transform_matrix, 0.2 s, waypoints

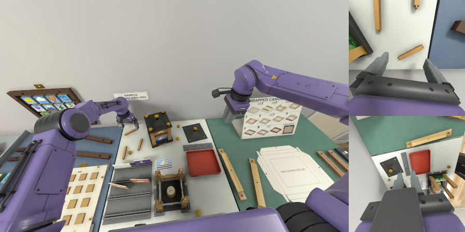R 449 -290 303, 0 0 -100, -100 3 0, 22. L 643 238 58, 0 0 -100, 21 98 0, 94. Base. Camera 129 -9 701, 67 -8 -74, -11 -99 0
right matrix: -0.027 -1.000 0.004 0.449 -1.000 0.027 0.000 -0.290 0.000 -0.004 -1.000 0.303; gripper: 0.022
left matrix: -0.978 0.209 0.001 0.643 0.209 0.978 -0.003 0.238 -0.002 -0.003 -1.000 0.058; gripper: 0.094
base: 0.000 0.000 0.000

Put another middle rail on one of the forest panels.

left matrix: -0.977 -0.215 0.002 0.645 -0.215 0.977 -0.003 0.246 -0.002 -0.003 -1.000 0.057
